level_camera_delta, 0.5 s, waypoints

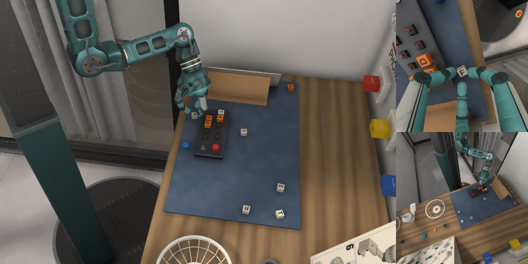R -17 887 880, 0 100 -1, -55 0 84, 25, tips 0 -21 153, 18 10 153, -18 10 153. Base. Camera 932, -1 75 66, 100 1 0

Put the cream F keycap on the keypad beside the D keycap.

R501518500500500500494t500504500i497498500m504497500 B500500500
